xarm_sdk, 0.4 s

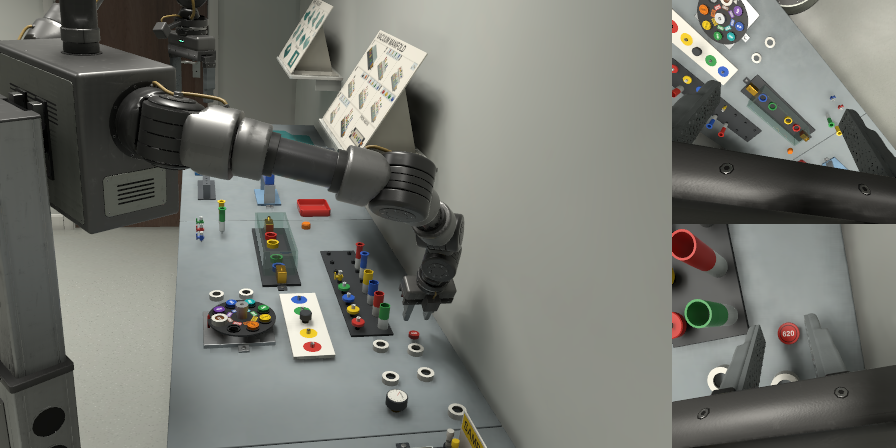R 598 -407 59, 24 37 -90, 83 -55 0, 38. L 313 52 503, 0 0 -100, 0 100 0, 110. Base. Camera -480 -1149 808, 67 63 -39, 70 -71 7
right.set_servo_cartesian([598.1, -406.9, 59.4, -179.9, -26.3, 56.3])
right.set_gripper_position(291)
left.set_servo_cartesian([313.1, 51.9, 503.2, -180.0, 0.0, -180.0])
left.set_gripper_position(850)
base.move(0.0, 0.0, 0.0)

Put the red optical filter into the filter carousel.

right.set_servo_cartesian([597.8, -406.4, 41.8, -180.3, -26.2, 56.3])
left.set_servo_cartesian([312.9, 52.2, 503.2, -180.0, 0.0, -180.0])
base.move(0.1, 0.0, 0.0)
